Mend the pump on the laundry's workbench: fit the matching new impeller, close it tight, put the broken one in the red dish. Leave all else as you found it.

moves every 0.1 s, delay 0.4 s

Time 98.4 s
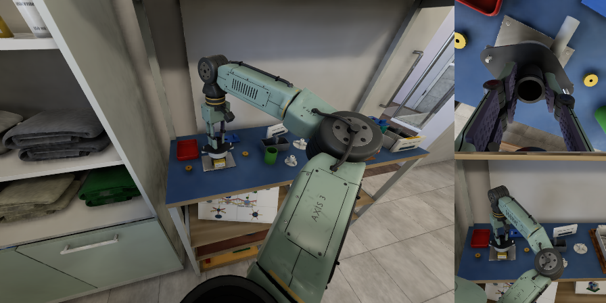C539 R490587373500600500579500561029e551545310

R500480500
R501471499
R506470496e497486493
R521479488e511490483
R536492479e527498474
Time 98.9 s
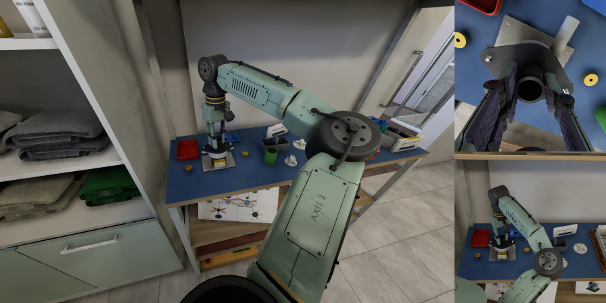C539 R490585373500600500579500561029e551545310

R547499472500500500500e537503466
R551504470e539507461
R545519473e535515465
R537536478e531522471
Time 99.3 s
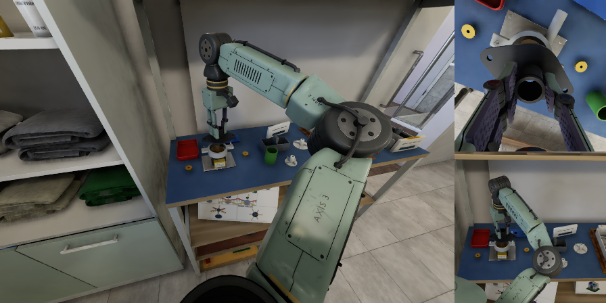C539 R494574371500600500579500561029e552540307

R523549487e524526481
R509552495e515525493
R501544499e509520499
R500534500e506516500
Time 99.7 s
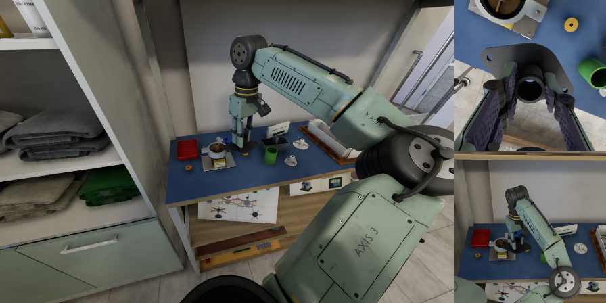C539 R514577359500600501579500561029e568543291

R500523500e504511500
R500516500
R499508500
hold
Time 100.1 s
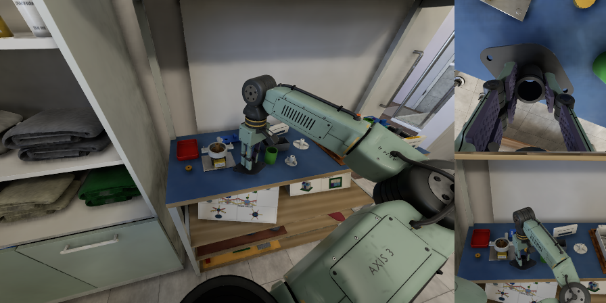C539 R520598355500600500579500561029e576554285

hold
hold
hold
R500501500
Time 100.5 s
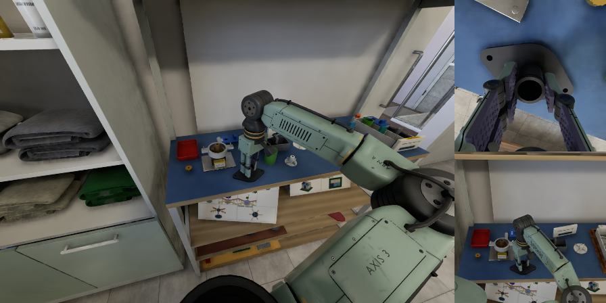C539 R520606355500600500579500561029e577558286

R500502500
R500503500
R500500500
hold
hold
hold
hold
hold
R500500500500500500511
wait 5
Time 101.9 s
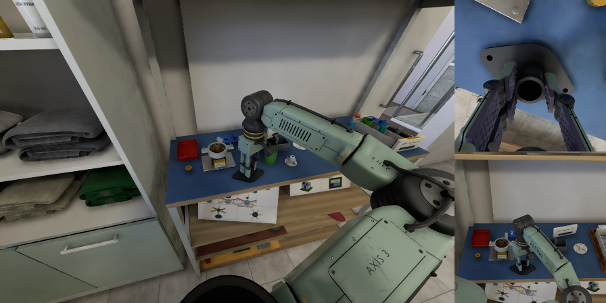C539 R520606355500600500579500561030e577558286

R500495500
R500485500
R500472500
R499462501e492480501
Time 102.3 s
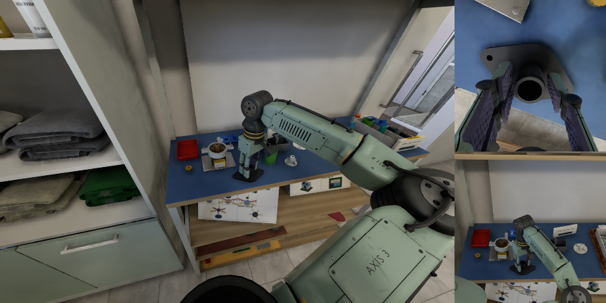C539 R520606355500600500579500561040e577558286

R491456506e486476508
R480457512e479476518
R468469519e473481527
R457483525e467486535
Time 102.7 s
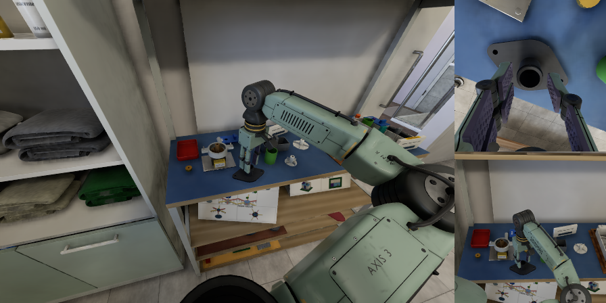C539 R520599355500600500579500561040e576555286

R454495527e466492536
R456500527e467495533
R465502522e472498526
R475503515
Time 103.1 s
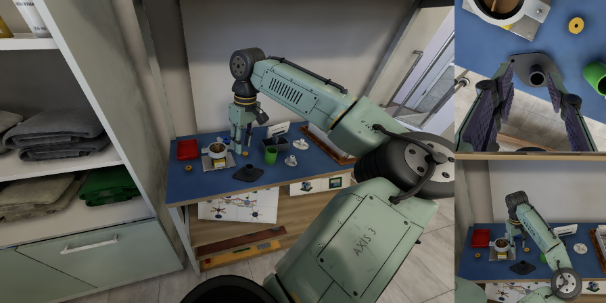C539 R510581361500600500579500561040e567545293

R486503509
R495502504
R499501501
hold
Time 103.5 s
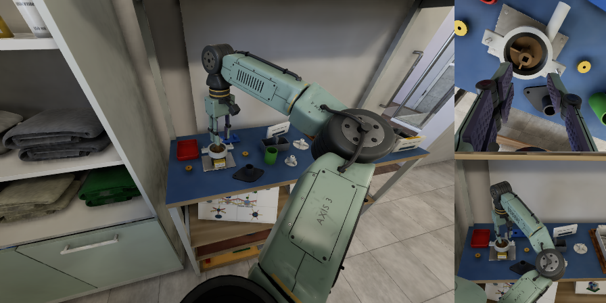C539 R493580372500600499579500561040e553543307

hold
R500510500500500500487
R500520500
R500522500
R500517499e505505499
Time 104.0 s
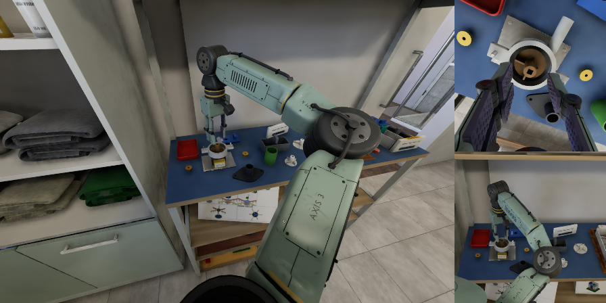C539 R490581373500600500579500561040e550543310

R500510499
hold
hold
R500500500500500500473
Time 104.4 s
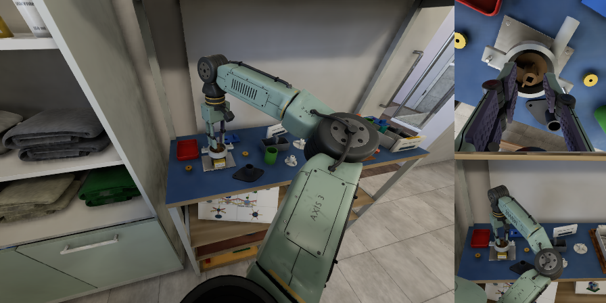C539 R490588373500600500579500561027e552547311

hold
hold
hold
hold
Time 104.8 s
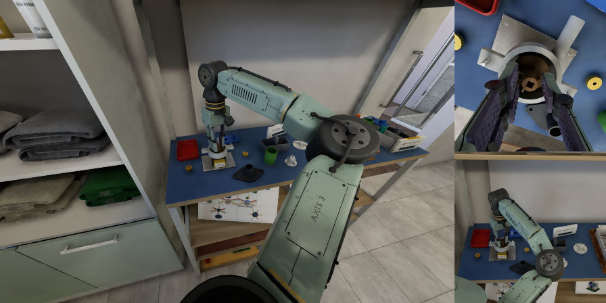C539 R490590373500600500579500561027e552547311

hold
hold
hold
hold
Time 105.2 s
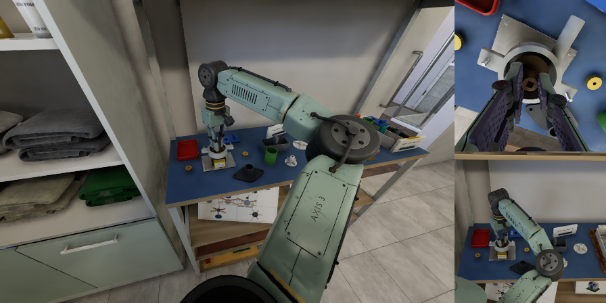C539 R490590373500600500579500561016e552547310

hold
R500494500
R500488500
R500483500
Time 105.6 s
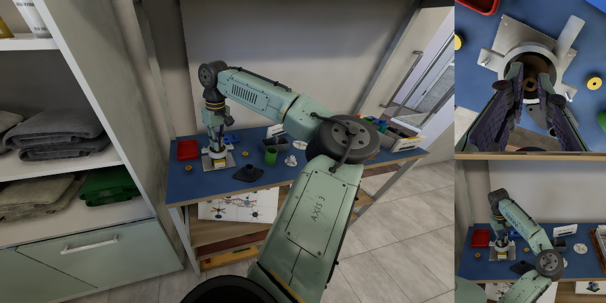C539 R490590373500600500579500561016e552547310

R500480500
R499475499
R499477500
R495484502e493493500
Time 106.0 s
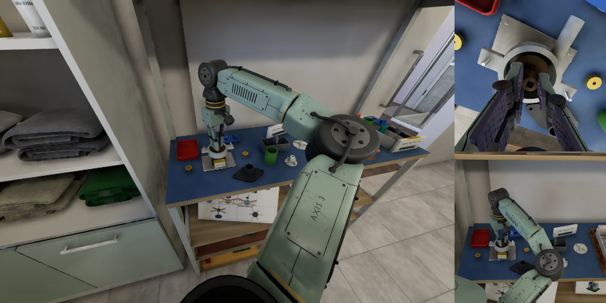C539 R490590373500600499579500561015e552547310

R489492506e487493505
R474493512e475494513
R460493519e462496521
R450496524e452499525
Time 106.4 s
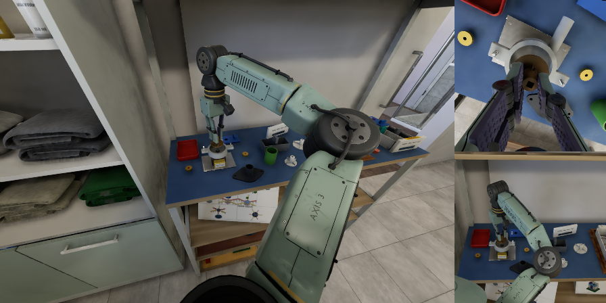C539 R490580373500600500579500561015e550544311

R448501525e449503524
R454510522e457507519
R463518517e468510514
R475529512e483514511
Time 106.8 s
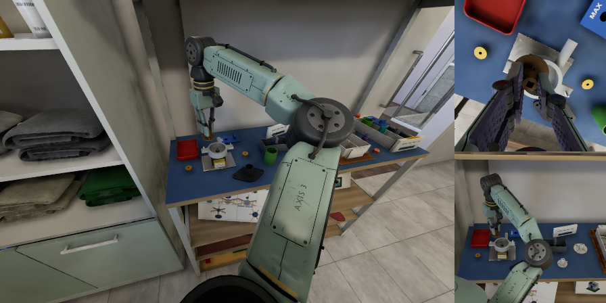C539 R479576379500600499579500561015e539541316

R484537508e495518509
R493535504e503516506
R498526501e506511503
R500514500
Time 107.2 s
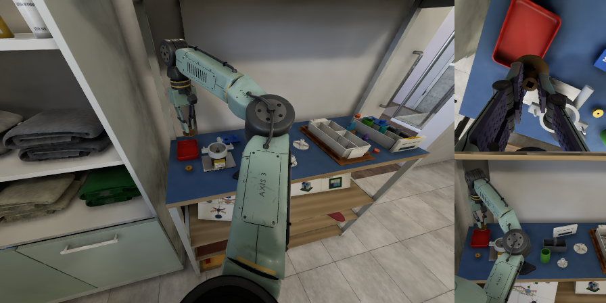C539 R459580388500600499579500561015e519543326

hold
hold
hold
R500506500
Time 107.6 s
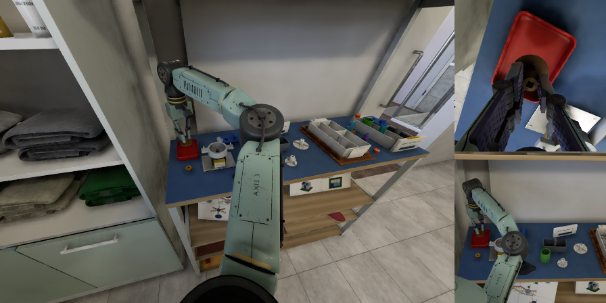C539 R455594390500600500579500561015e518550328

R500514500
R500518501
R500517500
R500514500
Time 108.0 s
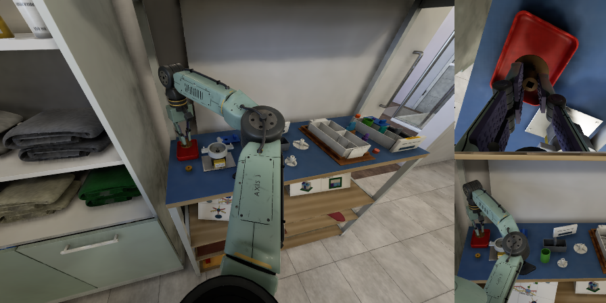C539 R455595390500600500579500561015e519550329

R500511500
R500506500
hold
hold
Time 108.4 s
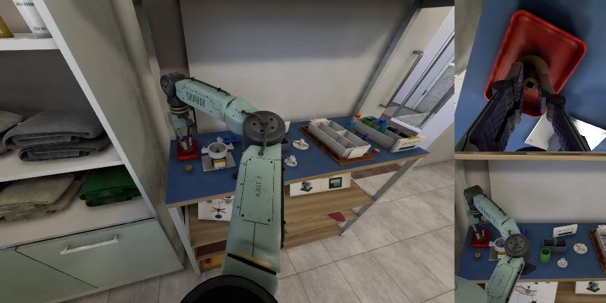C539 R455602390500600500579500561015e520554329

R500501500500500500510
hold
hold
hold
hold
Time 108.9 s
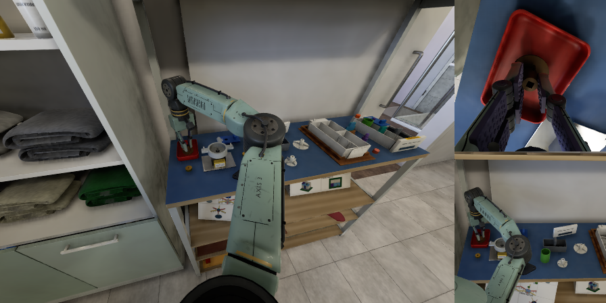C539 R455604390500600500579500561015e521555330

hold
R500494500
R500483500e497490497
R502470499500503500500e496483495
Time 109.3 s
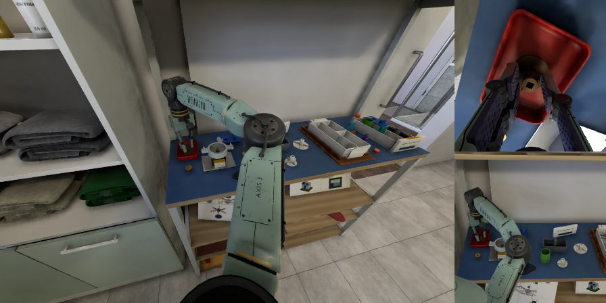C539 R455605390500600500579500561026e521555330

R506458499500507500500e496480493
R518457497500509500500e505480490
R535466495500510500500e521483486
R549479493500511500500e535487483
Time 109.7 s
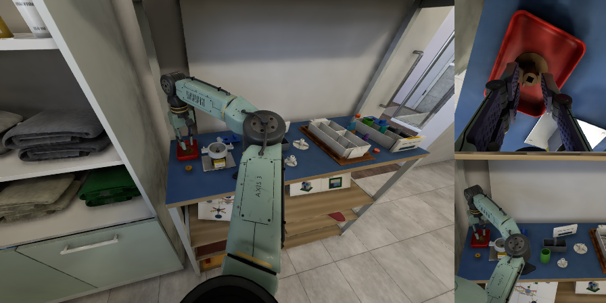C539 R455601390500600500579500561026e520553329

R557490491500512500500e543492480
R558498491500511500500e543497479
R559501491499511500500e541499477
R557501491499511500500e536499477
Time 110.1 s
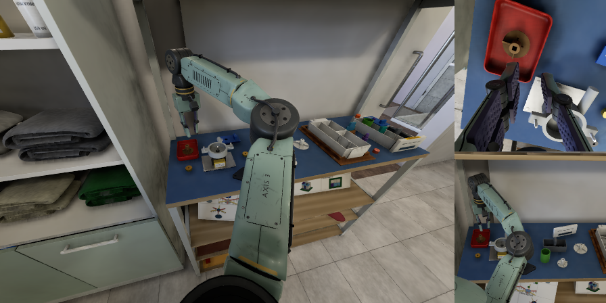C539 R463584389500600500586500551026e523545325

R558500491499511500500e534499475
R559500491499511500500e532500474
R557500491500511499500e528501475
R557500491500511499500e525501475
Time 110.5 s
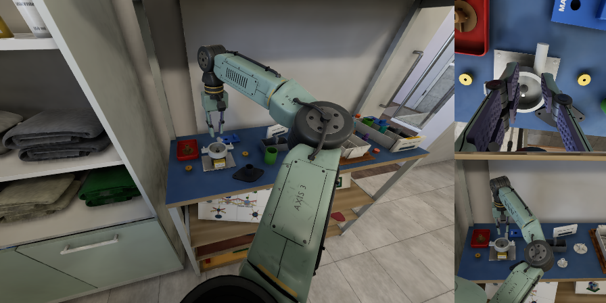C539 R492582384500600500594500533026e542543315

R558500491499511500500e523501476
R558500491499511500500e521502477
R557500491500511499500e518502478
R558501491500511499500e516502479
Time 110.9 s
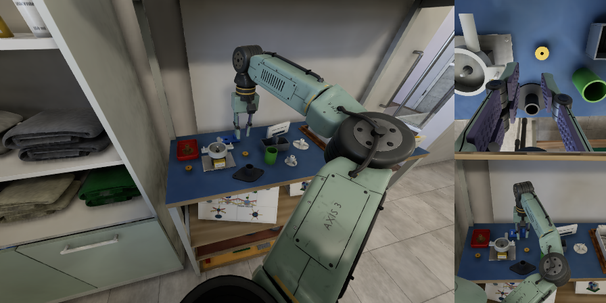C539 R517582380500600501599500516026e557542303

R557502491500511500500e514503481
R554509492500511500508e513506483
R545521493500510499500e513511486
R529526496500508499500e511512491
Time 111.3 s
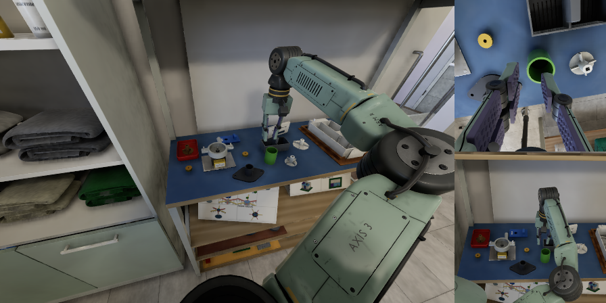C539 R543582376500600500600500499026e566544293

R514525498500506499500e508510494
R504517499500504500500
R501507499
hold
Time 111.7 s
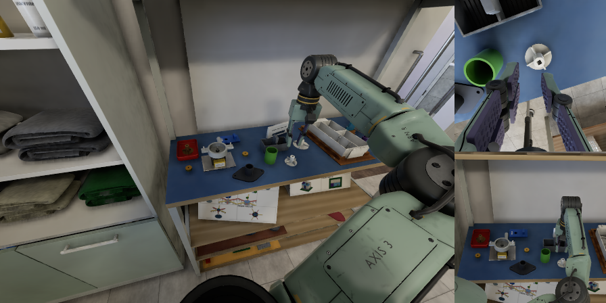C539 R563586373500600500599501485026e573547285

hold
hold
hold
hold
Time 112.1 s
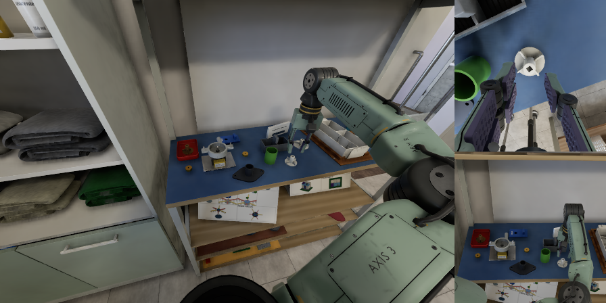C539 R567594372500600500598500479034e575550283

R499507501500500500494
R499514501
R500520500
R500521500
R500518500
R500512500e502504499
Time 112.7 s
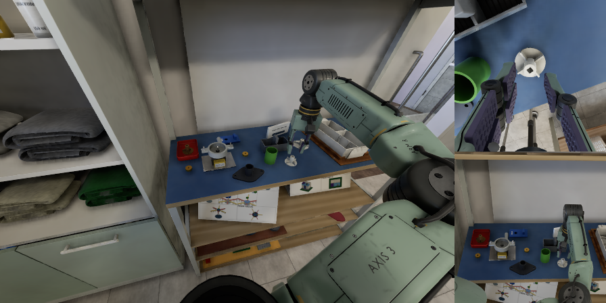C539 R567596372500600500598500479030e575551283

R500506500e500499499
hold
R500500500
R500500500500500500472
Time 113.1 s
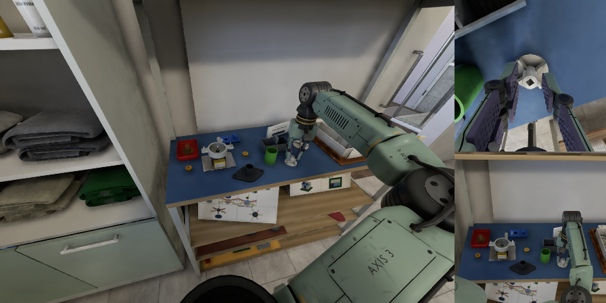C539 R567604372500600500598500479028e577555283

hold
hold
hold
hold
hold
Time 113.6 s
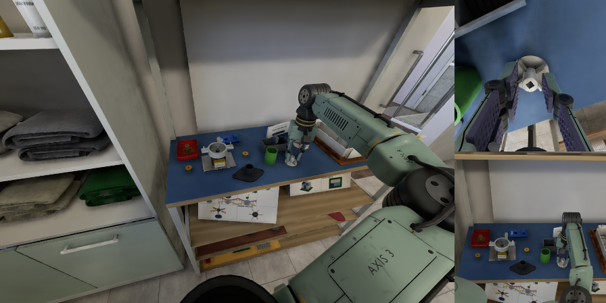C539 R567605372500600500598500479027e577555283

hold
hold
hold
hold
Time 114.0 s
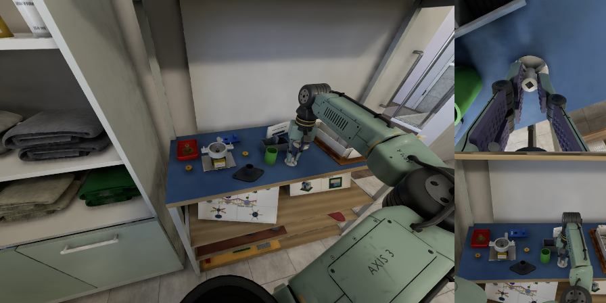C539 R567605372500600500598500479016e577555283

R500488500500498500500
R500474500500495500500
R499459500500488500500
R496450500500481500500e488478507
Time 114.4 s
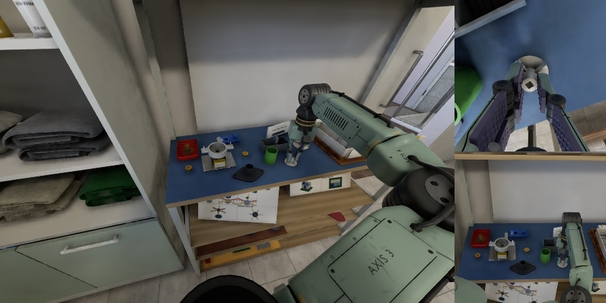C539 R567605372500600500598500479015e577555283

R482449500500477499500e485476508
R466457500500476499500e485481510
R452474501500476500500e487488512
R443490501499476500500e489495514
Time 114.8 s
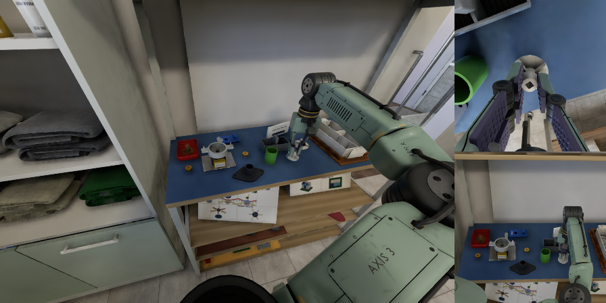C539 R567594372500600500599500488015e575551284

R437498501499475500500e489498516
R438500501500476501500e488499518
R437500501500476501500e485501520
R438501501500476501500e482501523
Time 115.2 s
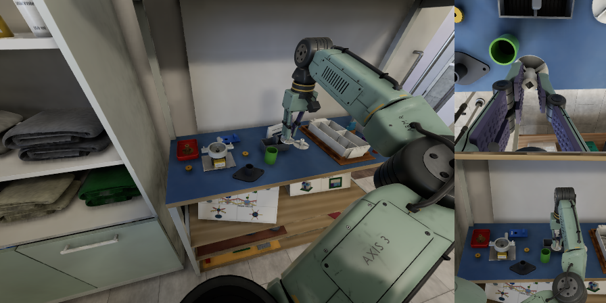C539 R556577372500600501598499519015e569543288

R438501501500475501500e479501525
R438501501500475500500e477501525
R443507500500477500500e477503525
R450513500500479501500e480507523
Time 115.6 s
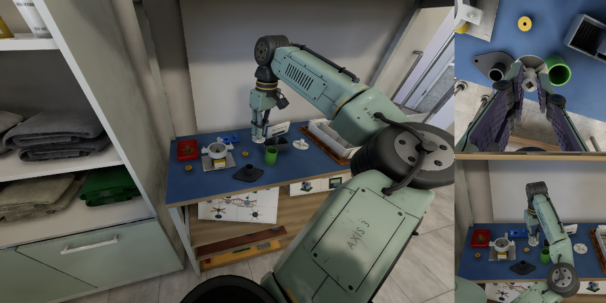C539 R526576373501600500581500558015e563542296

R468518501500485501500e490510514
R486520501500491501500
R496513500
hold
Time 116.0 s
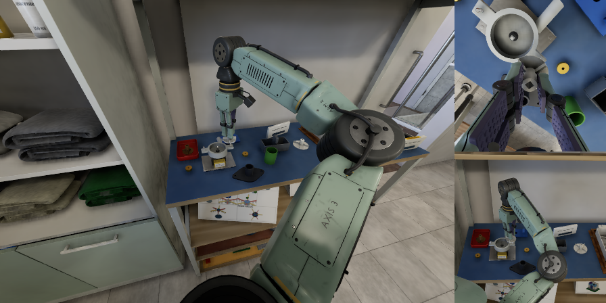C539 R499577373501600500554500584015e553543307

hold
R501500500
hold
hold
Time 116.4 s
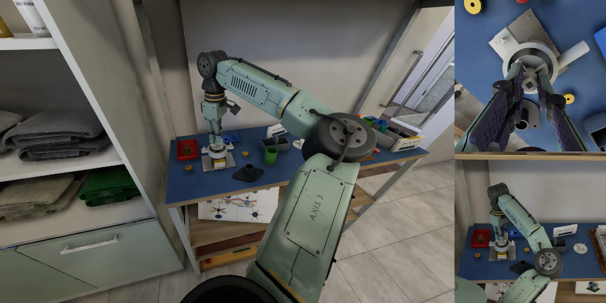C539 R490584373500600500540500592015e551547311

R500501500
R500503501
R501505501
R500505500
